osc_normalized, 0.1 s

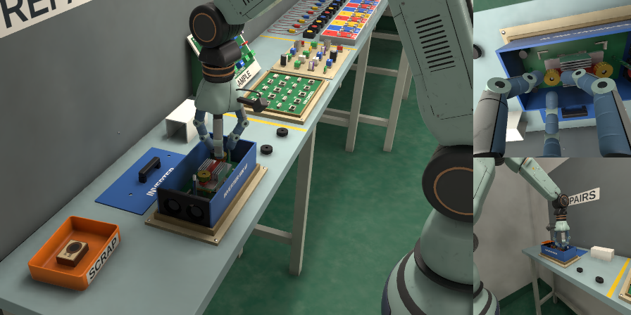R 407 -69 90, -1 0 -100, 63 77 0, 28, tips 0 -22 147, 19 11 147, -19 11 147. Base. Camera 48 700 613, 33 -77 -54, -92 -39 0

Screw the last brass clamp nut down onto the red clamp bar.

[0.000, 0.000, 0.000, 0.000, 0.000, 0.293, 0.61, 0.000, 0.000, 0.000, 0.000, 0.000, 0.000, 0.000, 0.000, 0.000, 0.000, 0.000, 0.000]
